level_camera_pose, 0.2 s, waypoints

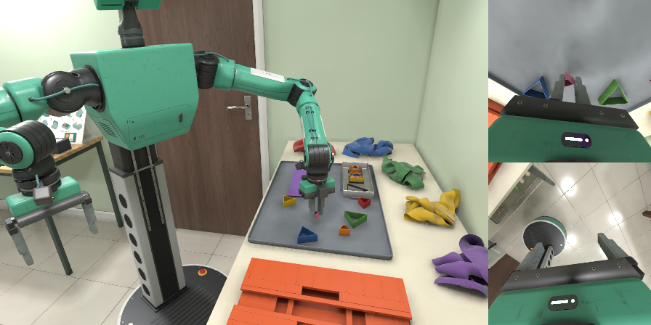R -391 359 498, 0 100 0, -69 0 -73, 110. L 208 584 895, 0 100 -1, 95 0 31, 20. Base. Camera 640, -3 39 92, 100 7 0
R402590374500600500431500427110 L552646474500600499595500531020 B500500500

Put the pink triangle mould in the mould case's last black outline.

R402590375500600500431500427110 L555640478500600499597500526017
